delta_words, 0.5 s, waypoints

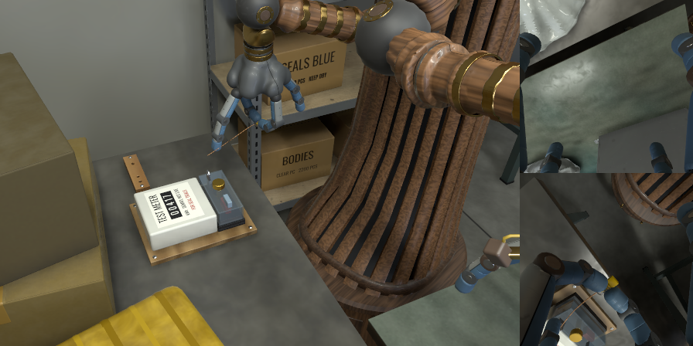R 7 667 973, 3 100 7, 59 5 -81, 3, tips 0 -12 161, 115 0 177, -1 11 161, -115 0 177. L 345 528 345, 0 100 0, -71 0 71, 195, tips 0 110 179, 110 0 179, 0 -110 179, -110 0 179. Camera 793, 1 64 77, 100 -1 0

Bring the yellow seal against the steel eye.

R right 33 down 19 near 17 tipaway 1 cw 7 tipright 2 close 3t499510492i501500500m503485488r500500500 L right 0
